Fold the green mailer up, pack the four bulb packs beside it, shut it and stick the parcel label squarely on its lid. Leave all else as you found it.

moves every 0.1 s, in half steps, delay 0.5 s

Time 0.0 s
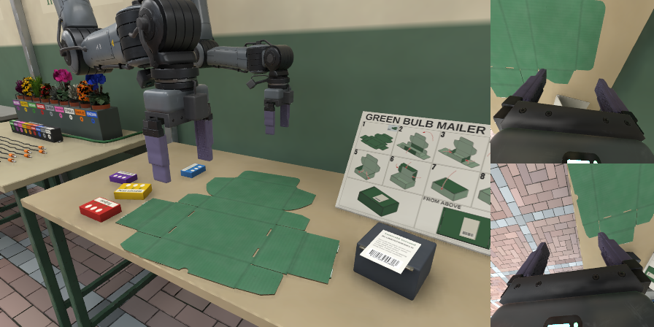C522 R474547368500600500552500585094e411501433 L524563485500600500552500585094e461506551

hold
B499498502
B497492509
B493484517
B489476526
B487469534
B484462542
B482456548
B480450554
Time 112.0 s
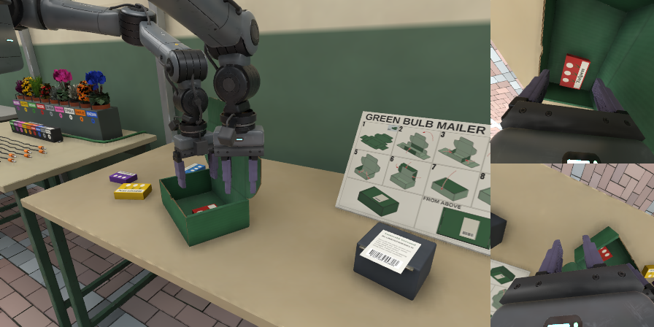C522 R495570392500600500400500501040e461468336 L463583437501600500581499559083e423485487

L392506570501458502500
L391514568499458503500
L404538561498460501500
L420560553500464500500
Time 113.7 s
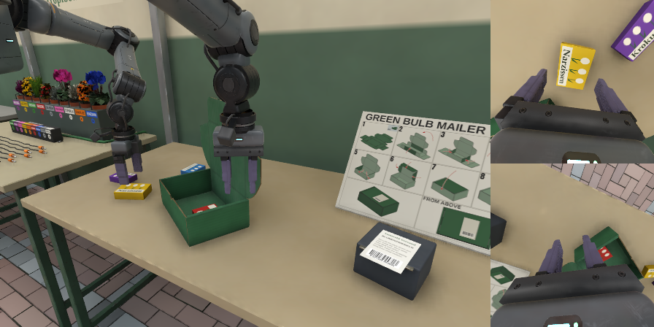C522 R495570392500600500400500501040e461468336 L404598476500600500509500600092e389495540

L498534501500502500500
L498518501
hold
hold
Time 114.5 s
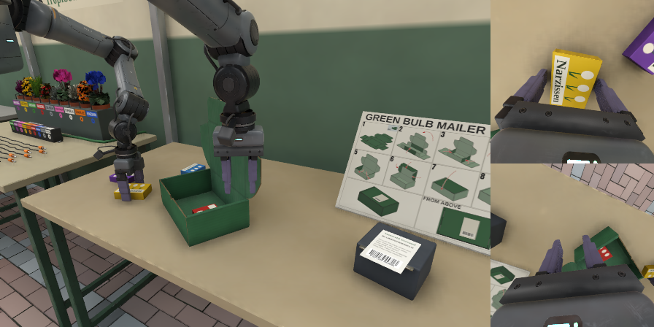C522 R495570392500600500400500501040e461468336 L403613476500600500510500600092e387503538

hold
hold
L500496500
L500478500
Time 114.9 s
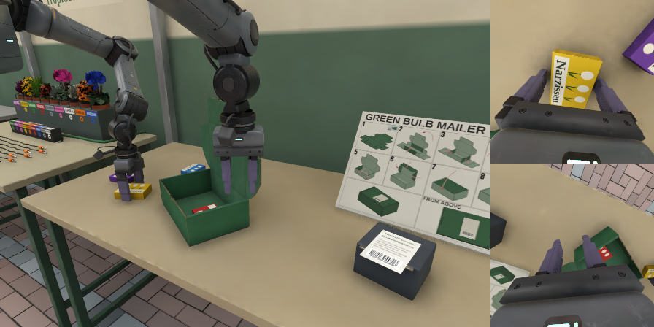C522 R495570392500600500400500501040e461468336 L403613476500600500509500600090e387503538

L500456500
L500432500
L501414502e506452515
L501410502e508446514
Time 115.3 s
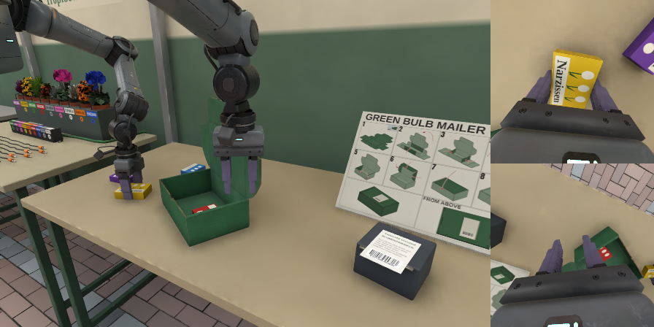C522 R495570392500600500400500501040e461468336 L403613476500600500509500600069e387503538

L500420500e506454510
L500454500e504474505
L500486500e503492501
Le502498499
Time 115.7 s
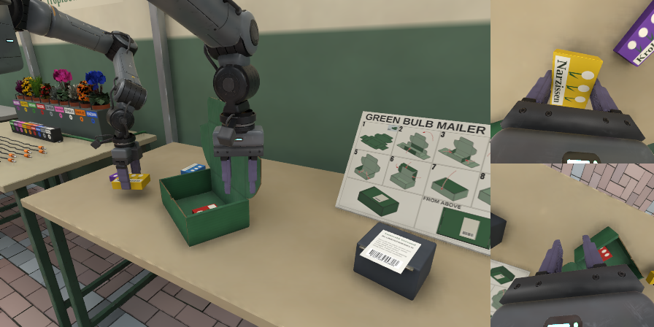C522 R495570392500600500400500501040e461468336 L402601476500600500509500600069e387499540

hold
L506498498500502500500
L530490488500514500500
L560482477500530500500
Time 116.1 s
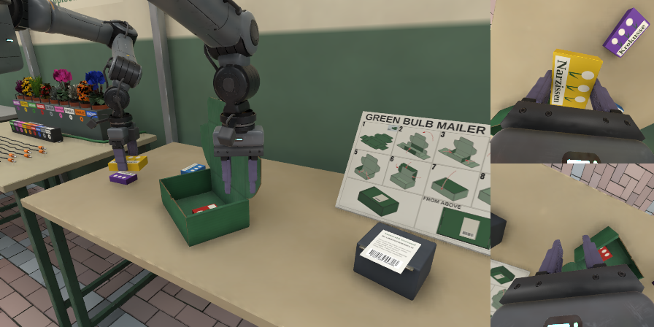C522 R495570392500600500400500501040e461468336 L403588477500600500509500600069e388490542

L586480467500542500500
L599482462500550500500
L604488460500554500500e563480441
L609496460499554498500e561480436
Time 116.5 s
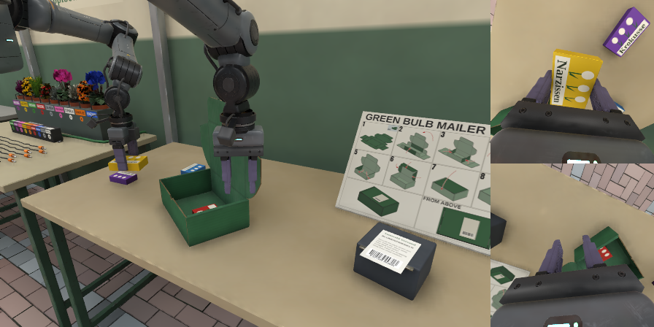C522 R495570392500600500400500501040e461468336 L403588476500600500511500599069e388489542

L609500460499554498500
L608500458500552500500
L606506459500552500500
L599520462499550498500
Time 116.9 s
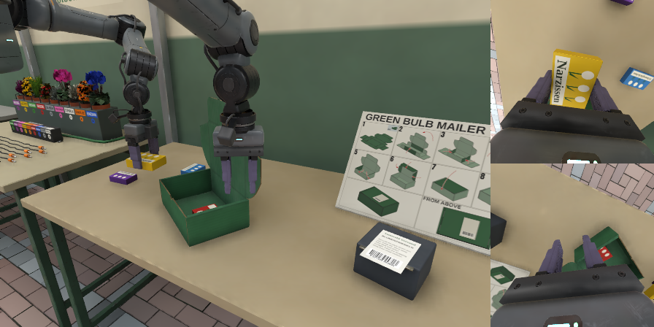C522 R495570392500600499400500501040e461468336 L423584469500600500544500590069e399486534

L565558475499532498500
L530592488e514546447
L506602500
L501590502
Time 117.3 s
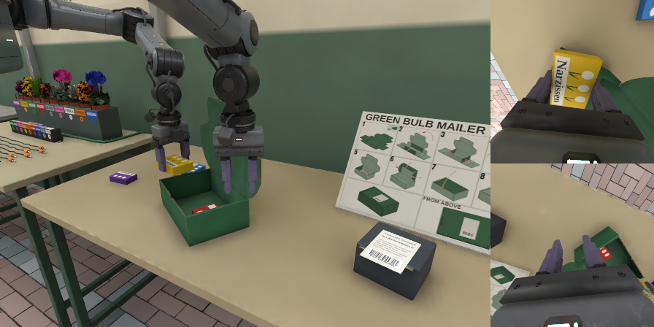C522 R495570392500600499400500501040e461468336 L447584459499600500576501565069e412483518

L499568503
L498546501502500499514
L499524503
hold
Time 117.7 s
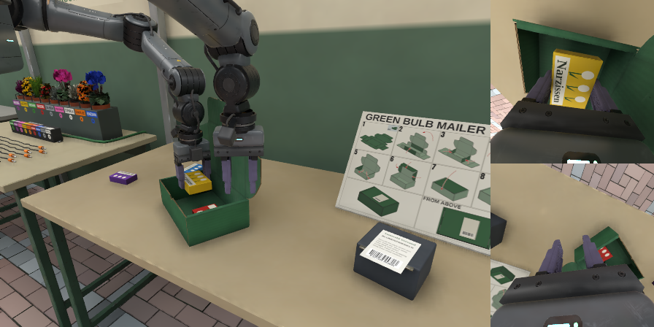C522 R495570392500600499400500501040e461468336 L459598454499600500587501549069e418489503

hold
hold
hold
L500496500
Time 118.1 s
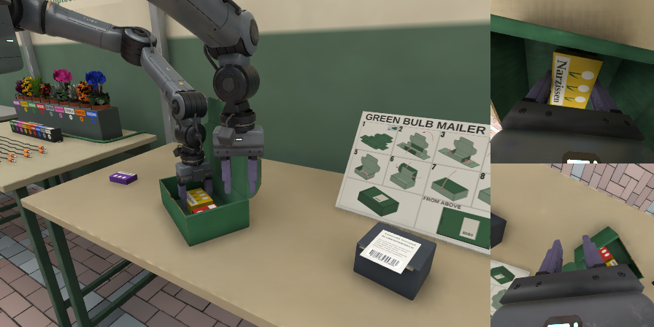C522 R495570392500600500400500501040e461468336 L459612455500600500587500549069e418498497

L500474500
L500444500
L501416502
L498402505e503434535
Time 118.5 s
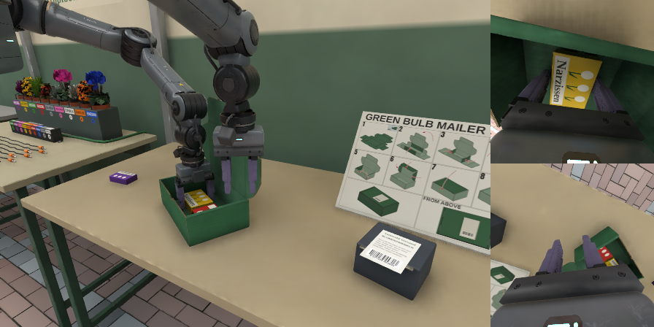C522 R495570392500600500400500501040e461468336 L459612455500600500587500549083e418499497

L487404522498508501500
L477416545498516501495
L462450575500530500500
L451484594501542502500
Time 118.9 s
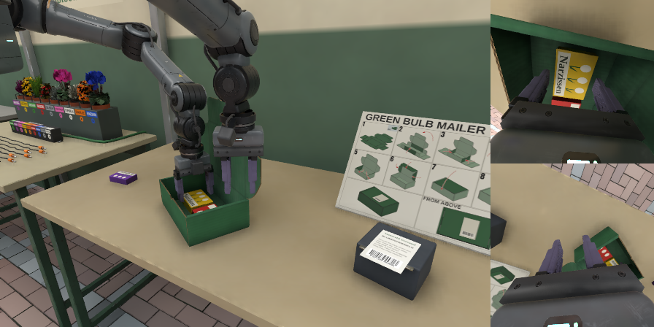C522 R495570392500600500400500501040e461468336 L459603455500600500587500549083e418495500

L444500603501546502500e448474582
L446502605500546500500e442468578
L446502605500548500500
L452504602500548500500
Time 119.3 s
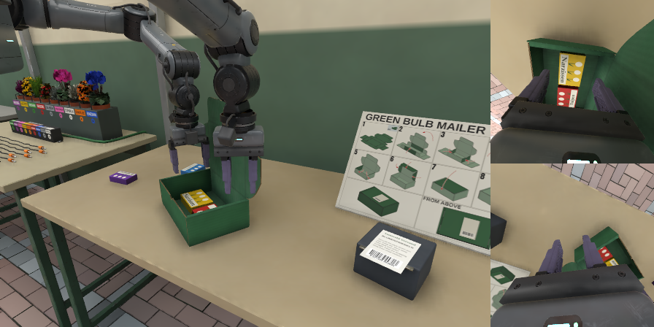C522 R495570392500600500400500501040e461468336 L456584462501600499591499541083e416481511

Re501500502 L471518603501546502500e440502555
Re500498500 L494534601501546502500e452520538
L519548589500546500500e480526514
L536554576500542500500e497536499
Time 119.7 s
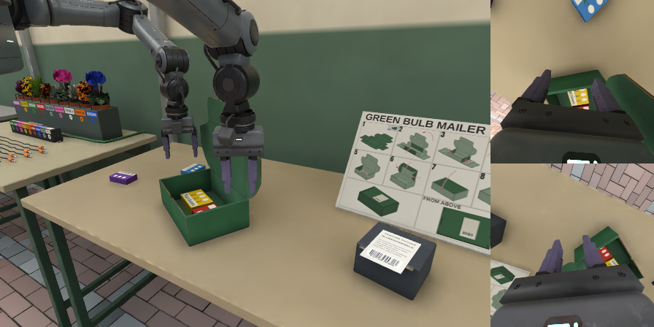C522 R495570392500600500400500501040e461468336 L444583485500600500600500507078e405474530

L538548558500534500500e507536491
L527536543500526500500
L516518524501516497500
hold
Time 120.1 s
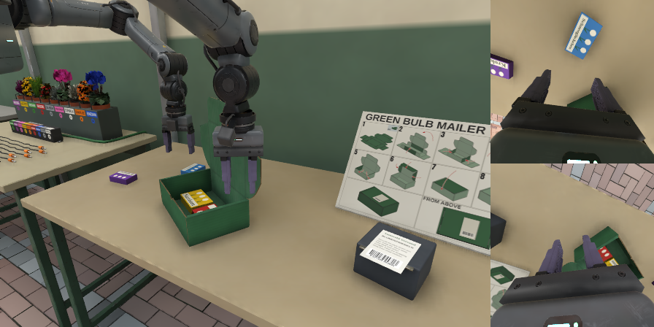C522 R495570392500600500400500501040e461468336 L439589507500600500596500471078e392474542

hold
hold
L500520500
L501540502
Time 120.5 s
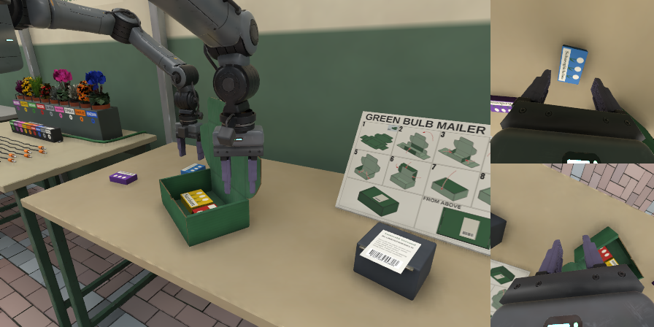C522 R495570392500600500400500501040e461468336 L446598519499600499586500450078e393481540

L498552501501502502500
L498552501500502500500
L500546500
L499534503
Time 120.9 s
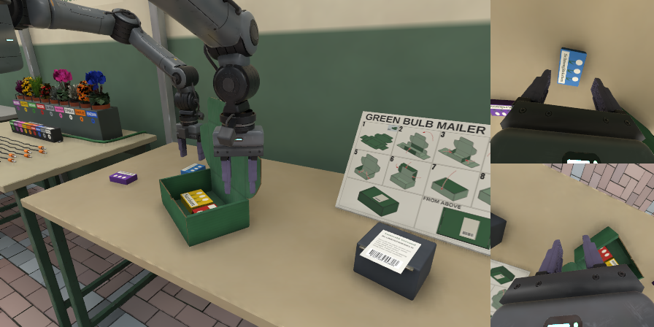C522 R495570392500600500400500501040e461468336 L447599519501600500586499449078e393481540

L500516500
hold
L500500500
L501500502500500500473
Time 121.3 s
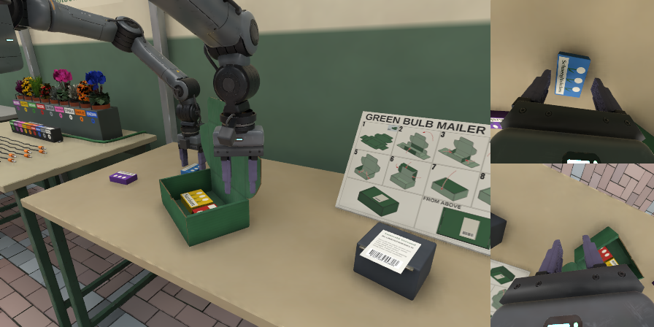C522 R495570392500600500400500501040e461468336 L446610519500600500585500448078e395488537

hold
L500500500
hold
hold
hold
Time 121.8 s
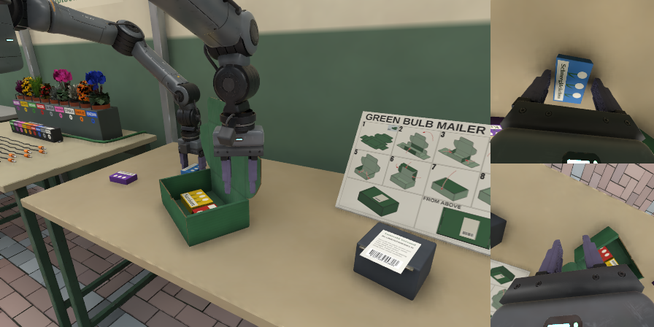C522 R495570392500600500400500501040e461468336 L446613520500600500585500448078e396491536

hold
hold
L500496500
L500480500
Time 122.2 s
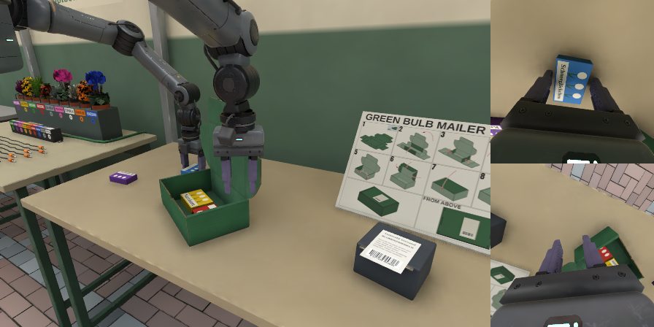C522 R495570392500600500400500501040e461468336 L447613520500600500585500448065e396491536

L500456500
L501430502e491452521
L501414502
L500412500
L500422500
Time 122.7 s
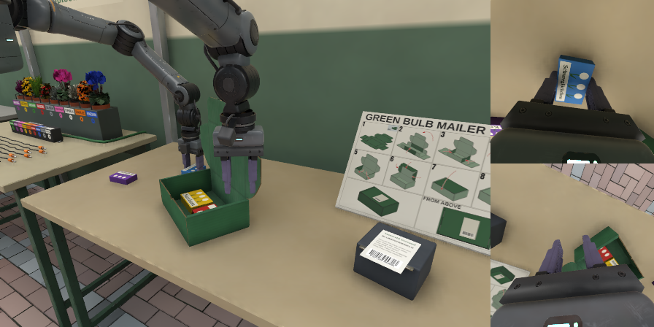C522 R495570392500600500400500501040e461468336 L446613520500600500585500448054e396491536

L499454498
hold
L500500500
hold
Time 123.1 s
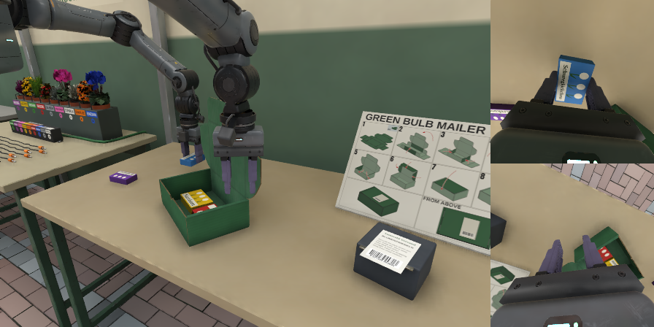C522 R495570392500600500400500501040e461468336 L446599520500600500585500448054e393481540

hold
hold
L478494470500490500500
L453486439500478500500
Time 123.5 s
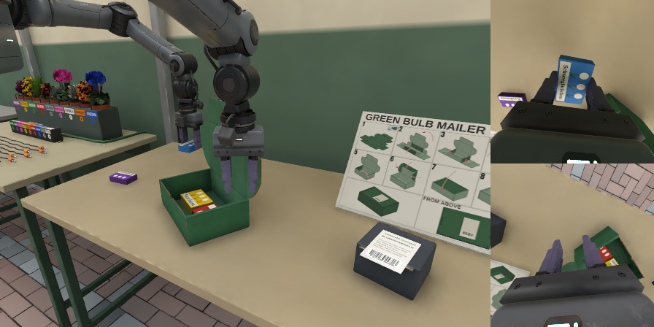C522 R495570392500600500400500501040e461468336 L446588520500600500585500448054e390476543

L438482417500470500500e488494509
L441482403500466500500
L478486393500464500500
L522492386499462503500
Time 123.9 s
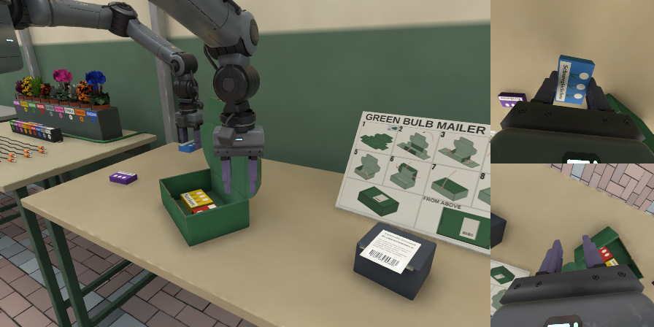C522 R495570392500600500400500501040e461468336 L446588520500600500585500448054e390476543

L552498385499462503500
L564500389500462500500e583518414
L568500392500462500500e576516408
L568500392500462500500e568520403
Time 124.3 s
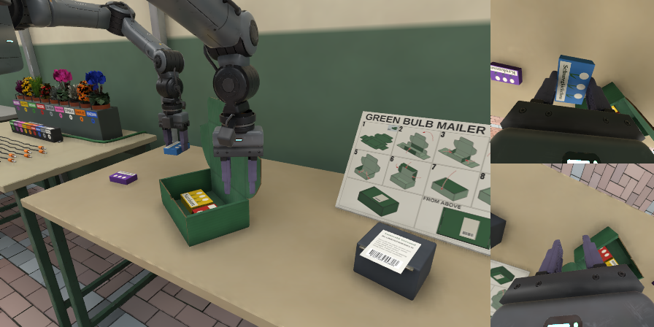C522 R495570392500600500400500501040e461468336 L435584503501600500594499467054e388475544

L567500390500462500500e559522398
L567500390500462500500e551520392
L568500392500464500500e543520385
L566504395499464498500e534518382
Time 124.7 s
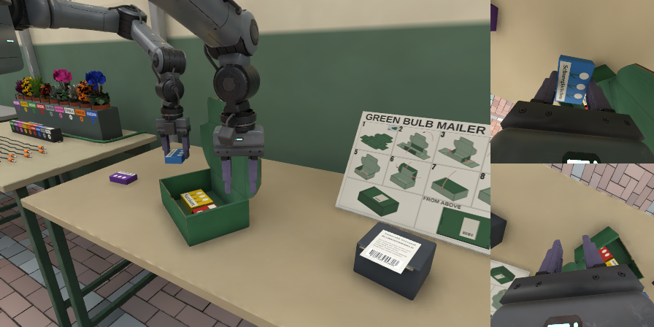C522 R495570392500600499400500501040e461468336 L443583478500600500600500495054e404479530

L560522401499468498500
L554544417500474500500
L531572452500484500500
L509590486
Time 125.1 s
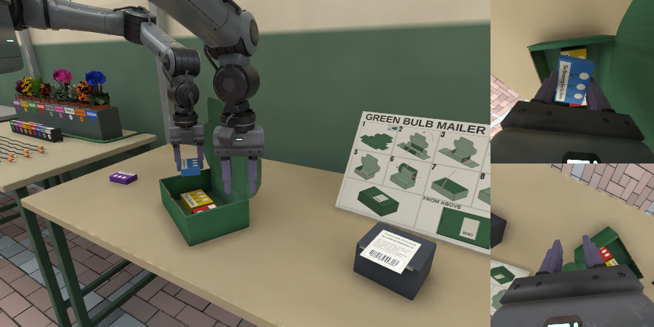C522 R495570392500600499400500501040e461468336 L458584454499600500597501525054e418484506

L502578506501500497500
L502554506501502497514
L503528503
L501508502
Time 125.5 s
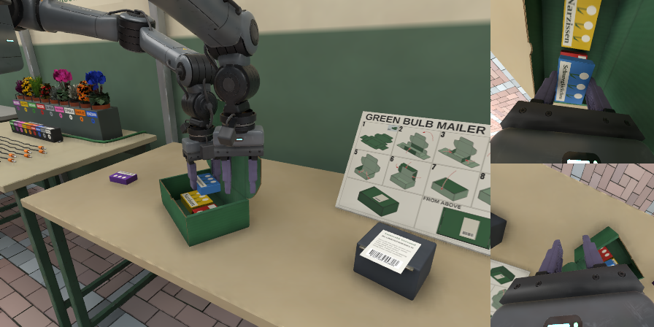C522 R495570392500600499400500501040e461468336 L472589432499600500588501547054e423490478

hold
hold
hold
L500496500
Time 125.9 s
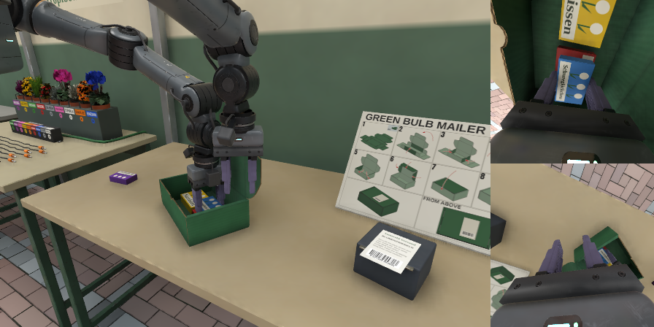C522 R495570392500600500400500501040e461468336 L473605430500600500587500549054e420500467

L500470500
L499440503
L494412507e517444556
L482402515500498500510e516436569
